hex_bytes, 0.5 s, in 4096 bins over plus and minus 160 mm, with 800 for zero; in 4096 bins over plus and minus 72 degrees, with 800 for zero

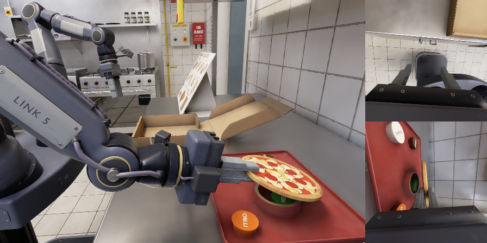R 108 207 313, 94 26 22, 25 -97 6, 9. L -273 168 839, 15 98 -13, 4 -14 -99, 71. Base. Camera 1170, -1 33 94, 100 4 0

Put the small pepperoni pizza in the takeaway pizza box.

8168BB77681380C7F7EE08008008008008008005B3800800800
